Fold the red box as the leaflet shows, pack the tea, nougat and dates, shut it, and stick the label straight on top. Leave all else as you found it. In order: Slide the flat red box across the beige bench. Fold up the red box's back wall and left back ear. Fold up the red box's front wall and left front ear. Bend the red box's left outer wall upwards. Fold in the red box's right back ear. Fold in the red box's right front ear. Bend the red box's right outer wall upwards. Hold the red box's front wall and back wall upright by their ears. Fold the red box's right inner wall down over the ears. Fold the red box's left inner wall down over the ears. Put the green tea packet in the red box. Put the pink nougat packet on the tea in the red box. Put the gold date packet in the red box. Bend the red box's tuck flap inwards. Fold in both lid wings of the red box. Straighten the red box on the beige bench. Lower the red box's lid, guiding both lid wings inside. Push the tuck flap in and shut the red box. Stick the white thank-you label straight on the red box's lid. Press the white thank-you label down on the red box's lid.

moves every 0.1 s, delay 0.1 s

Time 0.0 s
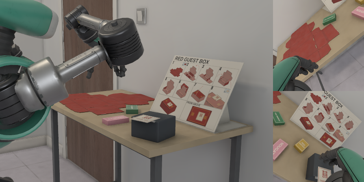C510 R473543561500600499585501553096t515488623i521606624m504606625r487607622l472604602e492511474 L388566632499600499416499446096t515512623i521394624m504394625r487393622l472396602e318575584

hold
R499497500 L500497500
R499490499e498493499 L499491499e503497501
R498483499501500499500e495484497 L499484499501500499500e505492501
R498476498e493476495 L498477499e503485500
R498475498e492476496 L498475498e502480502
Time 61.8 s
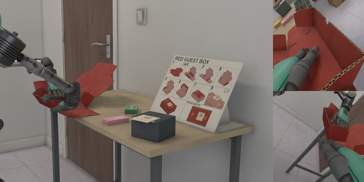C510 R424604609491596526470473592030t555604574i527644597m505654602r483645597l460623585e401512521 L395601699499600505441495581029t556396574i526357596m504347602r482355598l461378585e302546719

R494504497504507501500
R494504498503507501500 Lm501521518
R493504498503506501500
R492504499504506501500
R491505498504508501500
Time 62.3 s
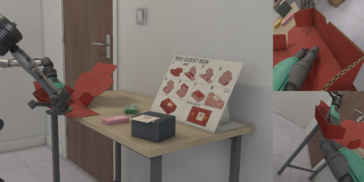C510 R420606607494595532482467593030t555604574i527644597m505654602r483645597l460623585e401509520 L395601699499600505441495581029t556396574i526357596m504347602r482355598l461378585e302547719

R486509497507514501500e459526481
R482513497510520500500e435540478
R479514497511523500500e419546484
R480512500510521500500e422542496
R488508501506512500500e451525502
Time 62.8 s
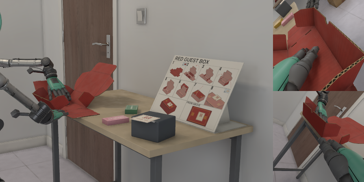C510 R411611606506588547512452587030t555604574i527644597m505654602r483645597l460623585e368528512 L395601699499600505441495581029t556396574i526357596m504347602r482355598l461378585e302547719

R497503502502504500500
hold
Lm501520518
hold
hold
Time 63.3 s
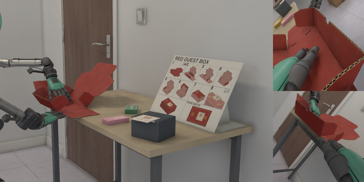C510 R409612606509586550518449584030t555604574i527644597m505654602r483645597l460623585e363530512 L395601699498600505441495581030t556396574i526357596m504346602r482355598l461378585e302546719

R502511500
R503527501499501499500e490524513 Lm501520517
R512528508e492531518
R524515517e505527519
R529504520e516518515 Lm501520517
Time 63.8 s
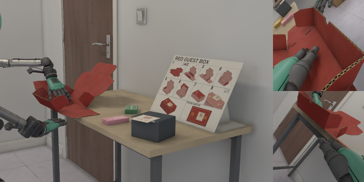C510 R413621609511586549518450584030t555604574i527644597m505654602r483645597l460623585e361538517 L395601699498600505441495581029t556396574i526357596m504347602r482355598l461378585e302546719

R525499518
R516492510
R508480503e505491494 Lm500521518
R506473499499496500500e508484489
R508472498498490500500e522480490
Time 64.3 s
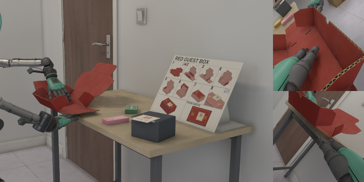C510 R422616614510587549518450585029t555604574i527644597m505653602r483644597l460623585e368542520 L395601699498600505441495581029t556396574i526357596m505347602r482355598l461378585e302546719

R510473501497484501500e536476494
R511473505495480501500m499501499e544473499
R511475511493477500500e550475507
R512478517491476499500e546488517
R513482523489477499500e536503524
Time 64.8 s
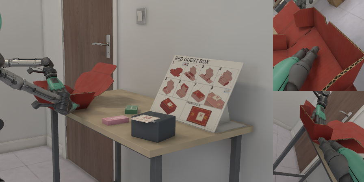C510 R427601618493592539483460590029t555604574i527643597m503653602r483644597l460623585e391528521 L395601699498600505441495581029t556396574i526357596m504347602r482355598l461378585e302547719

R511486526489479498500
R508492527490482497500m499499501
R506496526492485497500
R507494516493489497500m496495506
R511488502493494498500m495496506
